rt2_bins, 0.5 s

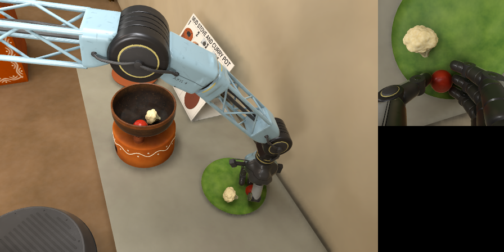R 607 -671 28, 0 0 -100, 87 49 0, 39, tips 0 -30 175, 30 26 177, 0 32 178, -30 29 178. Base. Camera -23 -756 923, 60 34 -73, 58 -81 9

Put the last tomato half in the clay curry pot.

0 127 158 166 128 129 152 215 128 129 128 128 128 128 128 127 128 128 128 128 128 128 128
